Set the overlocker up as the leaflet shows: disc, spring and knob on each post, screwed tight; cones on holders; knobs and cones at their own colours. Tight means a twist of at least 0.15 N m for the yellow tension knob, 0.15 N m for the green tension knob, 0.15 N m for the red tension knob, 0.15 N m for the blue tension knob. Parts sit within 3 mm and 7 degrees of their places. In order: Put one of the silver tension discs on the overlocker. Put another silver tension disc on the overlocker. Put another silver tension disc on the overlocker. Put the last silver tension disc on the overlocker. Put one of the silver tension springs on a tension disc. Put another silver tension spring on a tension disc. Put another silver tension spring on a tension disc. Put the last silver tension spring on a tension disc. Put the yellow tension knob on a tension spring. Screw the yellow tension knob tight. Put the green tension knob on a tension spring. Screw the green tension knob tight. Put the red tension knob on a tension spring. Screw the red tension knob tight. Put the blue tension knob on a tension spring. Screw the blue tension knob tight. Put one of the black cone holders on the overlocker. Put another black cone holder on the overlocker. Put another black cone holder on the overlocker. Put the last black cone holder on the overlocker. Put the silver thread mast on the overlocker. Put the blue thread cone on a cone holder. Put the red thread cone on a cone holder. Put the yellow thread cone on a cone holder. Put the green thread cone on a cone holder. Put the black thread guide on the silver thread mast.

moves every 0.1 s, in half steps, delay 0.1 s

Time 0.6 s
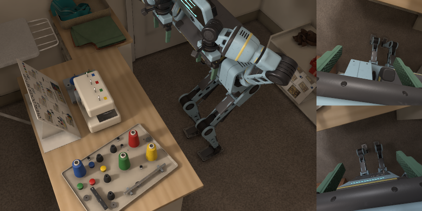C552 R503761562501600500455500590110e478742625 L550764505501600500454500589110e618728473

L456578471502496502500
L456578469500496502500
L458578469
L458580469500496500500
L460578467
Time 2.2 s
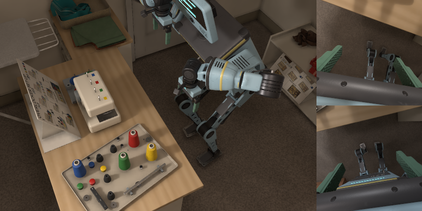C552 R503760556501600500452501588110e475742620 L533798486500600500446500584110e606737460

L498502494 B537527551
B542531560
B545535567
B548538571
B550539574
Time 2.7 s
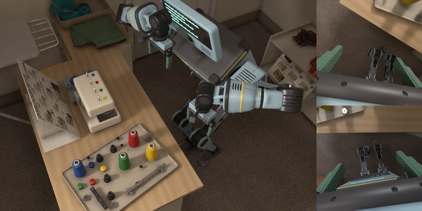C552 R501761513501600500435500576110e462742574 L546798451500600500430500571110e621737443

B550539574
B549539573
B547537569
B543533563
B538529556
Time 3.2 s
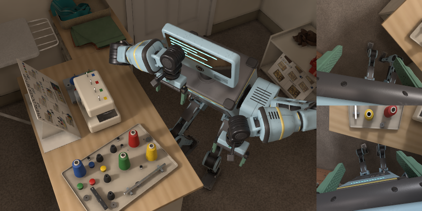C552 R513761461501600501417500556110e459742509 L573798413499600500413499550110e648737426

B532524547
B525518537
B517512524
B509506512
hold
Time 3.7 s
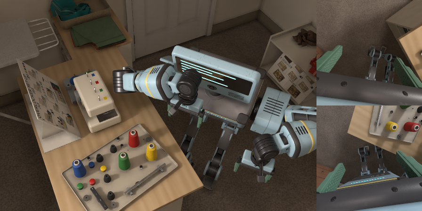C552 R525761435500600501410500543110e466742471 L591799396499600501407499537110e665737419

hold
hold
hold
hold
hold
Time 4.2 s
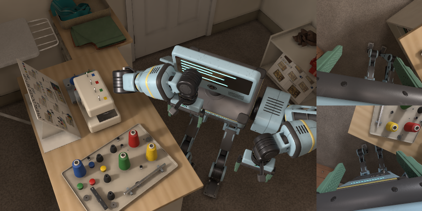C552 R525761436501600501410500543110e466742470 L591798397500600500407499537110e666737419

hold
L500498500
R500492500e500492500 L500492500e500494500
R500480502e502480504 L500480500e502484502
R502466502e504468506 L500466500e502472502
R502456502498500500500e507458508 L500456502e502464504
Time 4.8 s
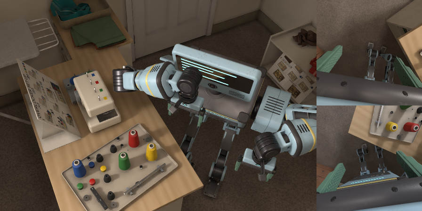C552 R525756436501600501410500543110e466738470 L591794397499600500407499537110e666733419

R500446502e509452507 L500446502498500500500e501458508
R500450500e507456508 L500452500e500458506
R500458500e504458506 L500458500e500458504
R500458500e504456506 L500456500e500456506
R500454500e505456508 L500454500e500456506
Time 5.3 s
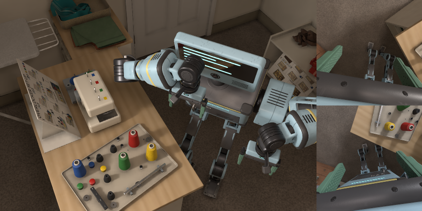C552 R525745436500600500410500543110e468728472 L591782397499600499407500537110e666724420

R502458502e505456508 L500458500e500456506
R500460502e504458506 L500460500e500456506
R500460500e504458506 L500458500e501456508
R500458500498500502500e505458508 L500458500e501456508
R500460502e505458508 L500460500e501456508
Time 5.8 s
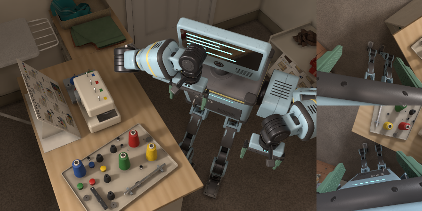C552 R525732436500600499410500543110e469715474 L591769397499600499407500537110e665710422

R500460502500500500500e505460508 L500462500e501454508
R500462500e505460508 L500462500e499454508
R500464498e505462508 L500464500e499454508
R500468496e505464508 L500468500e498454506
R500478496502500500500e501466510 L500478498e494456504
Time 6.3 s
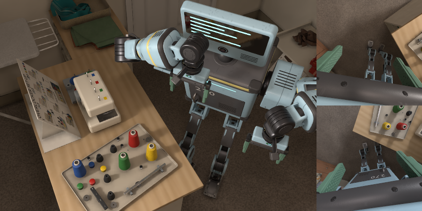C552 R525722436500600499410500543110e471706476 L591760397499600499407500537110e665700424

R498492496 L498492498502500500500e494472500
R496502494502500498500 L498504498
R498504496
hold
hold
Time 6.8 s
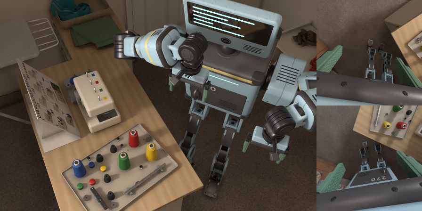C552 R525721435501600501410501543110e470702477 L591759396500600500407500537110e663694424

hold
R498500500
R489510493500506500500
R477528480500514498500e482524495
R460548469498524496500e468540494
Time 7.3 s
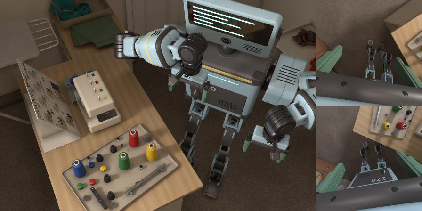C552 R523724434501600501412501548110e469704477 L591759397499600500407499537110e664694424

R443568462498532496500e458554495
R431588459498540496500e448568499
R423610457500546498500e446584502
R421620463500548498500e445588510
R420628473500548500500e445590520
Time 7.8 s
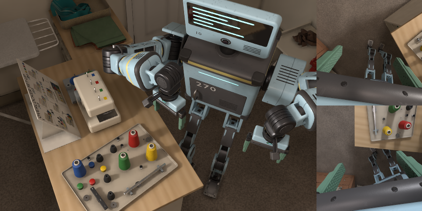C552 R504750423504600499436503577110e455724477 L591759397500600500407500537110e664695424

R423630485500548502500e450584529
R430630497502544502500e456584531
R440616504502538504500e464574532
R451596509502532504500e472562530
R463572513500524504500e480544527
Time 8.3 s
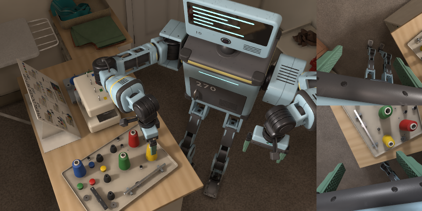C552 R487782422501600500469501595110e444745485 L591759397499600500407499537110e664694424

R477550512500514502500e487530519
R490522505500506502500
hold
R502498500500500500500
hold
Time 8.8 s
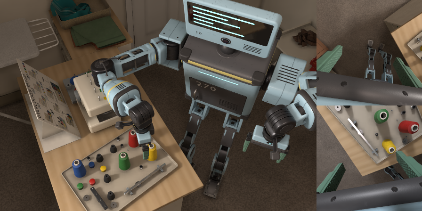C552 R484789424500600500476500597110e443749487 L591759397499600500407499537110e664694424

L500500500
hold
R500500498500502500500
R496506496500510500500
R493516492500520500460
R487540489500534500460
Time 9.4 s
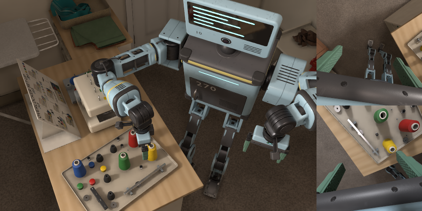C552 R483789423500600500481500598109e443749487 L591759396499600500407500537110e664694424

R485562485500544500460
R481582481500550500460
R478594477500552500466
R478600475498552500500
R480600477498552500500
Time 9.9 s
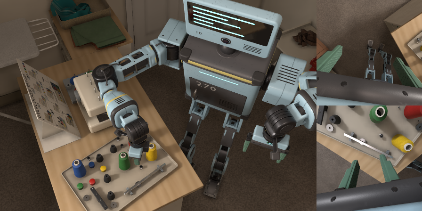C552 R478809419500600501524499597039e443757487 L591759397499600500407500537110e664694424

R485602483498552500500
R489602489498552500500
R493598492500552500500
R496586496500548500500
R498566498498538500500
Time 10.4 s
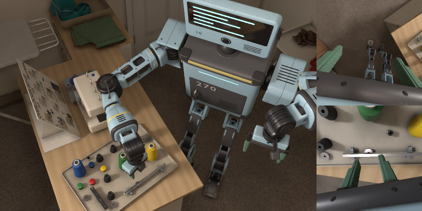C552 R475836415500600501567499575039e446770486 L591759397499600500407500537110e664694424

R500546500498526500500
R500524500498514500500
R500508500
R500500500500500500500
hold
R500504500
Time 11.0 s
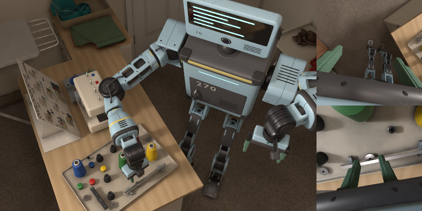C552 R475845415500600500578500562039e448776486 L591759397499600500407500537110e664694424

R500520498
R498538498500498500500
R498542500
R498536498
R500530500
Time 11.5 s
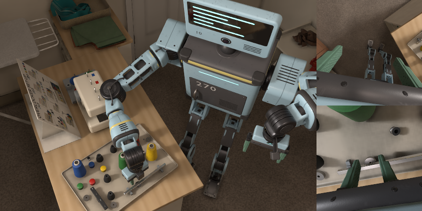C552 R475851415500600500578500563039e450779486 L591759396499600500407500537110e664694424

R500522500
R500512500
hold
R500500500
R500498500500500500497
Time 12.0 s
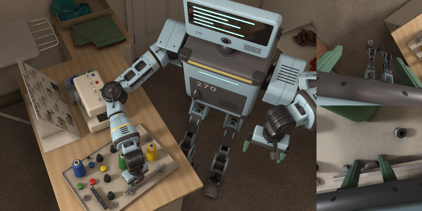C552 R475856415500600500578500563039e451781486 L591759397499600500407500537110e664694424

R500500500500500500497
R500500500500500500497
R500500500500500500497
R500500500500500500497
R500500500500500500497
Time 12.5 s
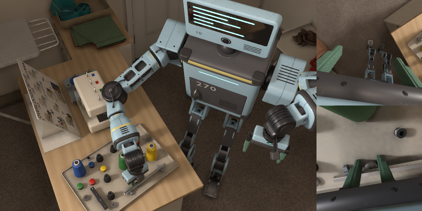C552 R475856415500600500578500563033e451781486 L591759397499600500407500537110e664694424

R500500500500500500497
R500500500500500500497
R500500500500500500497
R500500500500500500497
R500500500500500500497
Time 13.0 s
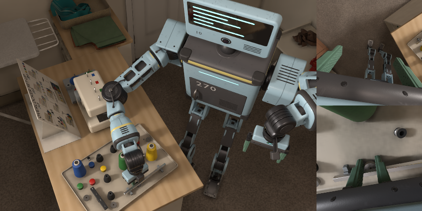C552 R475856415500600500578500563025e451781486 L591759397499600500407500537110e664694424

hold
R500500500500500500497
hold
R500500500500500500497
hold
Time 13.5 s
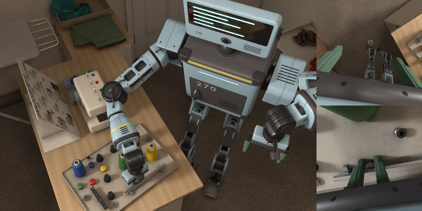C552 R475856415500600500578500563022e451781486 L591759397499600500407500537110e664694424

R500500500500500500497
R500500500500500500497
R500500500500500500497
R500500500500500500497
R500500500500500500497
R500500500500500500497
R496500504500500500497
R491500511500500500497
R487500517500500500497
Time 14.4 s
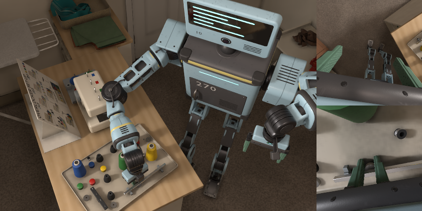C552 R474856416500600500578500563021e451781486 L591759396499600500407499537110e664694424

R485500519500500500497
R487500517500500500497
R489500513500500498519
hold
R498500500500500500500
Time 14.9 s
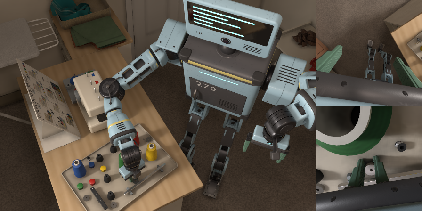C552 R471856420500600500578500563027e448780490 L591759397499600500407499537110e664694424

Re500492496
hold
hold
hold
hold
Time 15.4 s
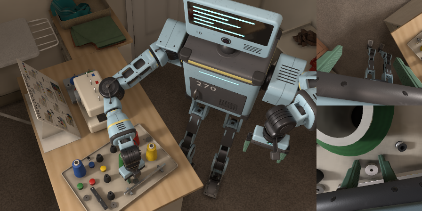C552 R471856420500600500578500563040e447779490 L591759397499600500407500537110e664694424

R507500491
R515498483
R517498483
R513500487
hold
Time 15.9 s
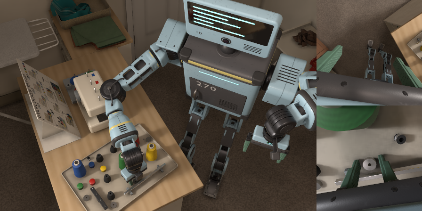C552 R474856417500600500578500563040e449780487 L591759396499600500407500537110e664694424

R502500496
hold
R500500500500500500493
hold
R500500500500500500493
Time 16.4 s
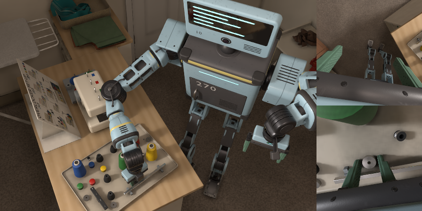C552 R474856416500600500578500563033e450780486 L591759396499600500407500537110e664694424

R500500500500500500493
R500500500500500500493
hold
hold
R500500500500500500493
R500500500500500500504
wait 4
R500470500
R498436502500498500500
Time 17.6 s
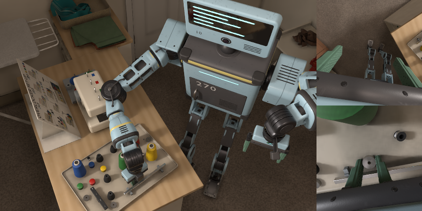C552 R474856416500600500578500563027e450780486 L591759397499600500407500537110e664694424

R496408504500496500500
R497396510502492500500
R491384517500488500500
R486382529502484500500
R477388546502482500500
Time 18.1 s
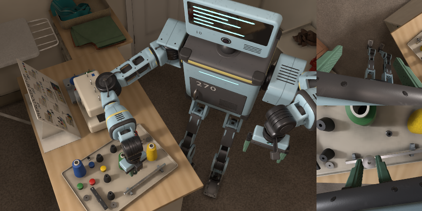C552 R473829419500600499573501568027e442766491 L591759396499600500407499537110e664694424

R468400560502482500500
R457418579502482500500
R450438594502482500500
R445458604502482500500
R443470610502482500500
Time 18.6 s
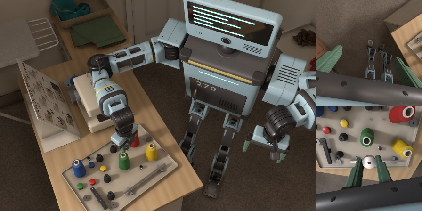C552 R464808435500600500562501579027e435758507 L591759396499600500407499537110e664694424

R441478612502482500500
R441482610500482498500
R441484610500484498500
R441480610502484500500
R441476610502482500500
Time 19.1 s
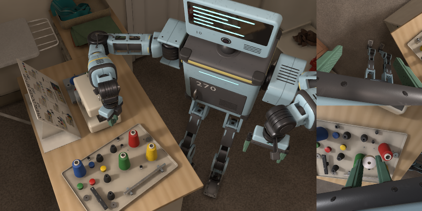C552 R448801465500600499548501588027e432753540 L591759397499600500407499537110e664694424

R443472606502482500500
R447472600502484500500
R452474589502486502500e538486586
R464486569500490502500e532494560
R477498544500494500500
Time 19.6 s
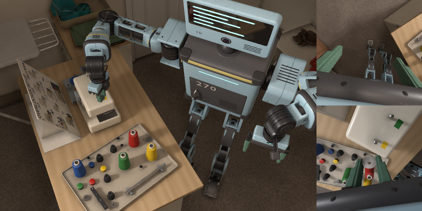C552 R433794492500600500534500594027e441747569 L591759397499600500407499537110e664694424

R489502521
R496502506502498500500
hold
hold
R498510496
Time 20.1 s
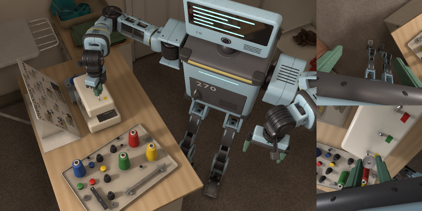C552 R430794498500600500531500595027e444746574 L591759396499600500407499537110e664694424

R498520494
R498518494
R498510496
R500508500
R500510502
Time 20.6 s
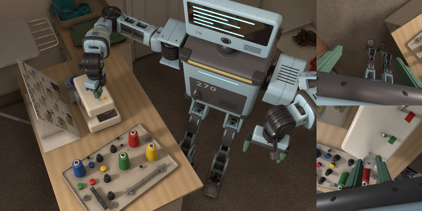C552 R430797497500600500531500595027e443746573 L591759396499600500407500537110e664694424

R500510500
R500508500
hold
hold
hold
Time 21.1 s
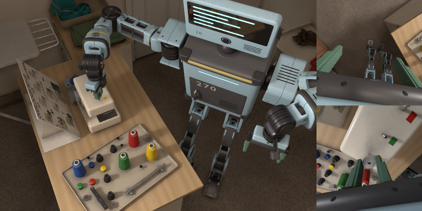C552 R430799497500600500531500595027e443746573 L591759397499600500407500537110e664694424

hold
R500518498
R500536498
R502538500
R502532500
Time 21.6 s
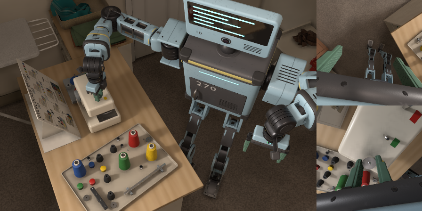C552 R430803497500600501531499595028e443746573 L591758397499600500407499537110e664694424

hold
R502504498
hold
hold
R502500500500500498515
R502500500500500500509
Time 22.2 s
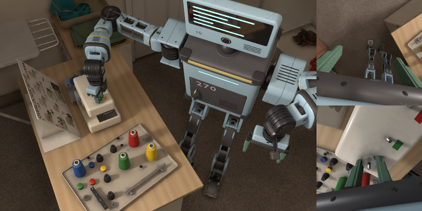C552 R430806497500600500531500595027e443746573 L591759397499600500407500537110e664694424

hold
hold
hold
hold
hold
R500470500
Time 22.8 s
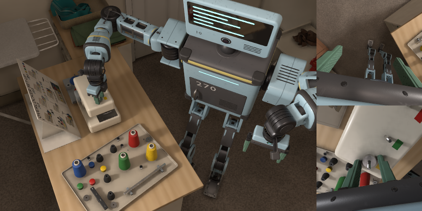C552 R430806497500600500531500595036e443746573 L591759397499600500407500537110e664694424

R502442498
R509430489498496500500
R521438479500492500507
R543472459500484500500
R564512440500476500500
